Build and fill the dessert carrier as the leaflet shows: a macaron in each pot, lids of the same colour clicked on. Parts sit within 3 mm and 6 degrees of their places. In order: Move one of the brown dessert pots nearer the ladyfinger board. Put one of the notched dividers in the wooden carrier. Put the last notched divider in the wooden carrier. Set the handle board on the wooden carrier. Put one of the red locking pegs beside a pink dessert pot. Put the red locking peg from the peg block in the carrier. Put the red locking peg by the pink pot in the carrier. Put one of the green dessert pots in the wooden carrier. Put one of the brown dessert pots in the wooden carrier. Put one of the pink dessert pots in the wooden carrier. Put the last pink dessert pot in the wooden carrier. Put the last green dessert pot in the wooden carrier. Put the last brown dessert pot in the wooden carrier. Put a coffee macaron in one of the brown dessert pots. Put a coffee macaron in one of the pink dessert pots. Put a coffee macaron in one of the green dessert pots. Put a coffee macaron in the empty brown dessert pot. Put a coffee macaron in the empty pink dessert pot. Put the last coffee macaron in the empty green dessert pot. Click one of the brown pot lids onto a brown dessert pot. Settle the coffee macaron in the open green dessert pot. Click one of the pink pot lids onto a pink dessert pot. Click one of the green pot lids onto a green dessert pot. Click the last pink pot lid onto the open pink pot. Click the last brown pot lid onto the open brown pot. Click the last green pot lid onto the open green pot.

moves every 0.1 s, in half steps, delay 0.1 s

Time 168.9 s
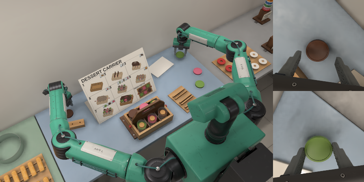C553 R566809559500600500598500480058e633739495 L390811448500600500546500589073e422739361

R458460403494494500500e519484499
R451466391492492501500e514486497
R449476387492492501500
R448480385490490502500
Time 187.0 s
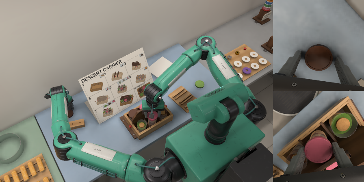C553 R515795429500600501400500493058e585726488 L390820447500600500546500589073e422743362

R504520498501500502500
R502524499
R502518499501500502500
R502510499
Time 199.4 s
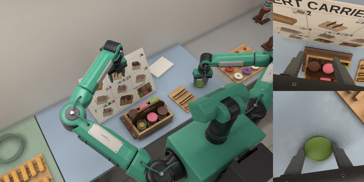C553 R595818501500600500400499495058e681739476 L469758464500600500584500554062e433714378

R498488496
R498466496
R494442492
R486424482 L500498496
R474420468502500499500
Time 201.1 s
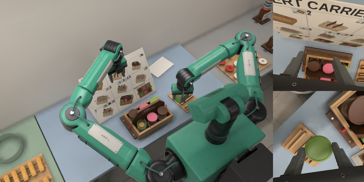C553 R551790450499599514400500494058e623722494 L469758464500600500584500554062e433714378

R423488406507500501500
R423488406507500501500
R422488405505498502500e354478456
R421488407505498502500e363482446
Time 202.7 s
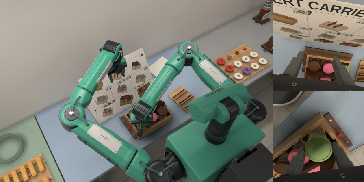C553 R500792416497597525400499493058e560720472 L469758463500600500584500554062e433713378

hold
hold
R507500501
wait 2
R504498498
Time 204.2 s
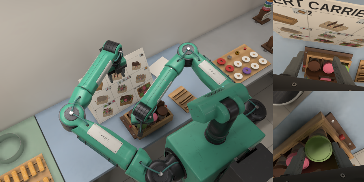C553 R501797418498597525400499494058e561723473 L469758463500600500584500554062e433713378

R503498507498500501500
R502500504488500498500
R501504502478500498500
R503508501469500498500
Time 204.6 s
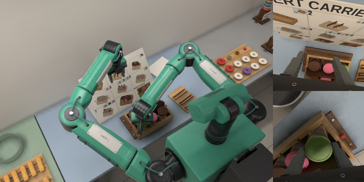C553 R501798419499599513400500493058e564726476 L469758463500600500584500554062e433713378

R503508501467500498500
R502510499478500500500
R503512497
R502514495
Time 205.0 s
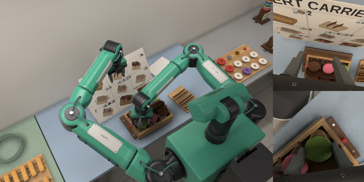C553 R501799419499600501400499494058e569732481 L469758464500600500584500554062e433713378

R502522495
R503522497
hold
R503506497
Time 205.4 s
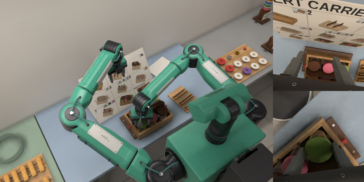C553 R501800419499600501400499494058e569733480 L469758464500600500584500554062e433714378

R503492497
R503478497499500498500
R504468498
R504474498
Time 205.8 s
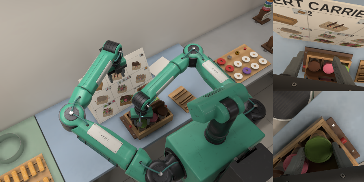C553 R501797419500600500400500494058e569731480 L469758464500600500584500554062e433713378

hold
hold
hold
R502510499501500502500
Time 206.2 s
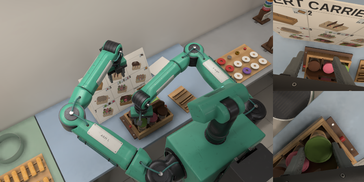C553 R501795419500600500400500494058e569731480 L469758464500600500584500554062e433713378

R500520500
R500522500501500502500
R500518500501500502500
hold
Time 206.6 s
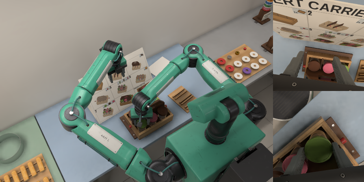C553 R500800419498600501400498494058e569733480 L469758464500600500584500554062e433713378

hold
R502502499501500502510
R502502499501500502504
R504498498
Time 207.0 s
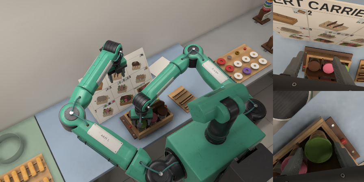C553 R500800419498600501400498494062e569733480 L469758463500600500584500554062e433713378

R504478498
R505460496
R512448482
R524442469
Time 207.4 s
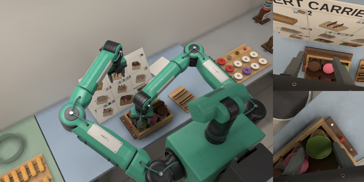C553 R501794418498600501400498494062e570729480 L469758464500600500584500554062e433713378

R533446458
R540456460
R550466479e520472507
R561474507e543478519
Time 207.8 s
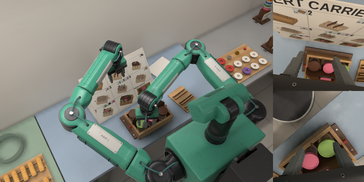C553 R509784410497600501400498494062e571723480 L468758463500600500584500554062e433714378

R572480539
R582486564
R585492580
R583496587
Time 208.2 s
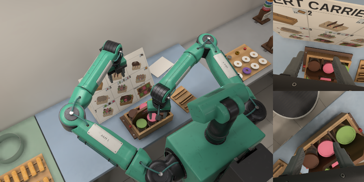C553 R526781423497600501400497494062e591722489 L469758464500600500584500554062e433714378

R582498590
R581500588
R582500590e639512512
R582500590e639510501
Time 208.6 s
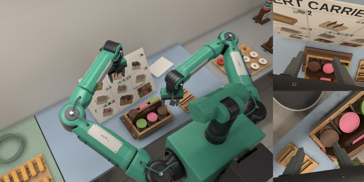C553 R543781442497600501400497494062e621725494 L469758464500600500584500554062e433714378

R581504588501500497500
R578514585
R566528572
R551538555
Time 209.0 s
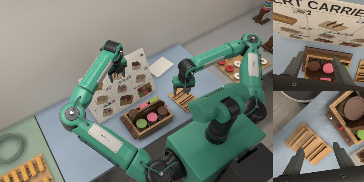C553 R559784460498600501400498493062e648730492 L469758464500600500584500554062e433713378

R532542535
R513538516
R503522503
hold
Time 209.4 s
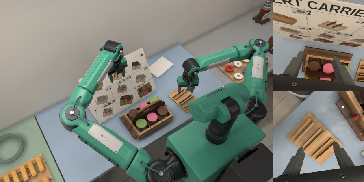C553 R564792465498600501400498493062e654734490 L469758464500600500584500554062e433713378

hold
hold
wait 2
R497498497
hold
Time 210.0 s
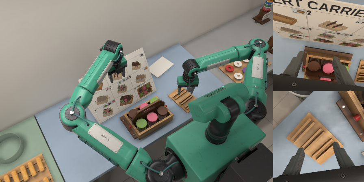C553 R563792465498600501400498494062e654734490 L469758464500600500584500554062e433713378

hold
hold
hold
hold
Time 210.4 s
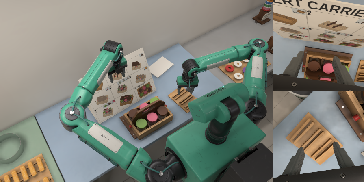C553 R563792465498600501400498494062e654734490 L469758464500600500584500554062e433713378

hold
hold
hold
hold
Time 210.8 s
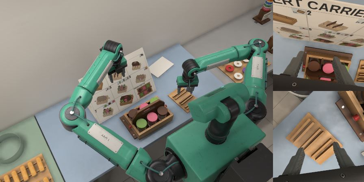C553 R563792465498600501400498494062e654734490 L469758464500600500584500554062e433713378

done
